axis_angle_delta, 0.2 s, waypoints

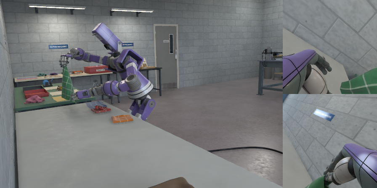R 536 -91 1169, 39 37 -84, 61 57 54, 0, tips 16 43 125, 22 51 126, 7 47 124, -13 47 122. L 497 76 935, 24 -92 -31, -97 -26 0, 62, tips 15 -8 124, 21 -85 126, 4 -85 125, -13 -86 122. Base. Camera 905 1916 1257, -47 -86 -18, -87 48 -5

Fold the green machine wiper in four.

right position: -0.3 -0.1 0.2; rotation: 0.07 -0.07 1.00 7.5; thumb: 0.4 3.5 -1.9; index: -0.3 -2.3 -1.2; middle: -0.2 -0.8 -0.5; ring: 0.0 0.1 0.0
left position: 0.0 0.0 0.0; gripper: 6.2; thumb: 0.0 0.0 0.0; index: 0.0 0.0 0.0; middle: 0.0 0.0 0.0; ring: 0.0 0.0 0.0
